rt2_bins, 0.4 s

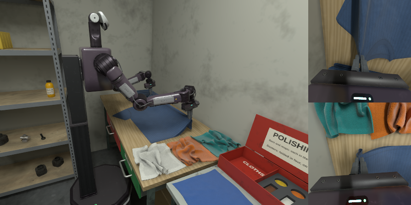R 622 -338 948, 17 0 -99, -99 -2 -17, 4. L 610 297 950, 17 0 -99, -98 -3 -17, 4. Base. Camera -101 -1163 1441, 43 84 -34, 89 -45 3

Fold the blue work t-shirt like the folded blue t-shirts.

0 129 128 148 128 118 128 255 129 128 148 130 118 127 255 128 128 128
